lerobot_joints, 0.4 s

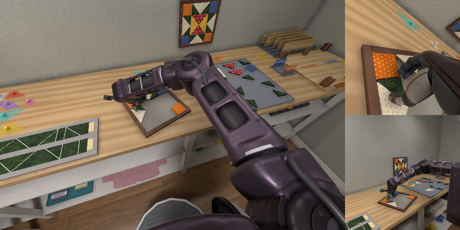R joints 93 5 -119 74 62 -70 107, 600 5 28, 0 0 -100, 90 -43 0, 37, tips 13 15 104, 20 64 106, 5 64 106, -8 34 53, -18 33 47. Torso joints 622. Base. Head -17 52. Camera 124 -23 517, 59 -18 -78, -29 -96 0
{"j1.pos": 93.3, "j2.pos": 5.3, "j3.pos": -119.0, "j4.pos": 74.0, "j5.pos": 62.0, "j6.pos": -69.7, "j7.pos": 107.1, "grip.pos": 46, "thumb_x.pos": 13.2, "thumb_y.pos": 14.7, "thumb_z.pos": 104.4, "index_x.pos": 20.2, "index_y.pos": 64.1, "index_z.pos": 105.5, "middle_x.pos": 5.0, "middle_y.pos": 64.0, "middle_z.pos": 105.6, "ring_x.pos": -7.9, "ring_y.pos": 34.0, "ring_z.pos": 52.6, "little_x.pos": -18.0, "little_y.pos": 33.3, "little_z.pos": 47.1, "t1.pos": 621.9, "forward.pos": 0.0, "left.pos": 0.0, "turn_left.pos": 0.0, "pan.pos": -17.1, "tilt.pos": 51.6}

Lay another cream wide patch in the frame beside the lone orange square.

{"j1.pos": 94.9, "j2.pos": 6.3, "j3.pos": -118.1, "j4.pos": 75.6, "j5.pos": 62.8, "j6.pos": -70.8, "j7.pos": 106.5, "grip.pos": 73, "thumb_x.pos": 12.2, "thumb_y.pos": 3.6, "thumb_z.pos": 104.4, "index_x.pos": 20.2, "index_y.pos": 75.1, "index_z.pos": 105.5, "middle_x.pos": 5.0, "middle_y.pos": 75.0, "middle_z.pos": 105.6, "ring_x.pos": -7.9, "ring_y.pos": 33.5, "ring_z.pos": 55.0, "little_x.pos": -18.0, "little_y.pos": 33.3, "little_z.pos": 48.2, "t1.pos": 622.0, "forward.pos": 0.0, "left.pos": 0.0, "turn_left.pos": 0.0, "pan.pos": -17.1, "tilt.pos": 51.6}
